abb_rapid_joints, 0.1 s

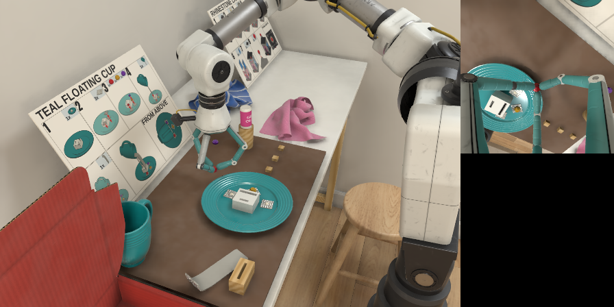R joints 123 28 -124 102 -71 66 -32, 507 -50 37, 0 0 -100, 10 -99 0, 11, tips 0 -12 166, 10 6 168, -11 6 167. Torso joints 245. Base. Camera 106 698 689, 35 -74 -57, -90 -43 0
MoveAbsJ [123.0,27.9,-123.8,102.1,-71.3,65.7,-32.1], vmax, fine, tool0;
g_MoveTo 11.3;
Set_thumb [0.0,-11.7,166.5];
Set_index [10.2,5.6,167.6];
Set_middle [-11.1,6.3,167.4];
Set_torso [245.1];
Set_base [0.0,0.0,0.0];

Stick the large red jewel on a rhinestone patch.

MoveAbsJ [128.6,27.9,-123.8,114.6,-70.9,63.7,-13.8], vmax, fine, tool0;
g_MoveTo 0.0;
Set_thumb [0.0,-9.5,165.2];
Set_index [5.0,3.5,164.8];
Set_middle [-6.1,4.1,164.5];
Set_torso [243.7];
Set_base [0.0,-0.1,0.0];
